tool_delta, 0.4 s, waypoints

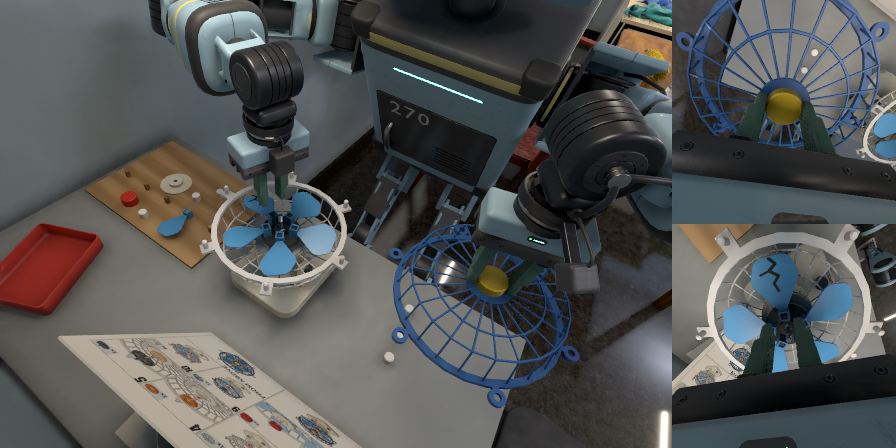R -67 434 438, -1 100 0, 80 1 60, 23. L 238 373 252, 0 100 1, -94 -1 34, 38. Base. Camera 644, 7 75 66, 100 -10 0

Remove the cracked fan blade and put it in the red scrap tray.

R500501541499496498500 L500500500500500500462
